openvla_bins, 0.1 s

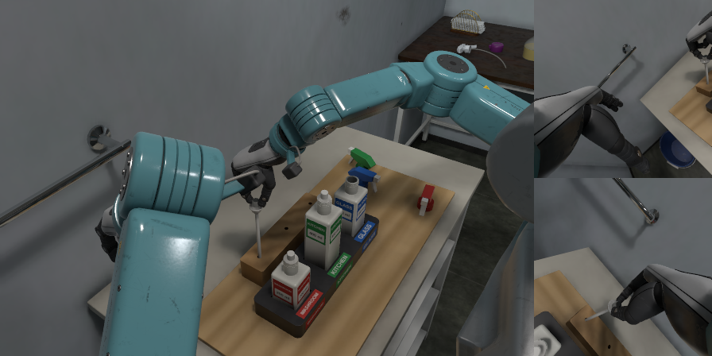R -22 39 840, 4 79 61, -90 -24 36, 2, tips 15 34 125, 16 58 126, 6 44 68. L -135 110 528, 4 79 62, 76 38 -53, 96, tips 15 12 123, 21 -106 124, 4 -106 125. Base. Camera 764, -4 -79 -62

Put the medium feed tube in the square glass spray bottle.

129 118 121 128 128 128 0 128 128 128 128 128 128 128 128 127 128 128 128 128 128 128 255 128 128 128 128 128 128 128 128 128 128 128 128
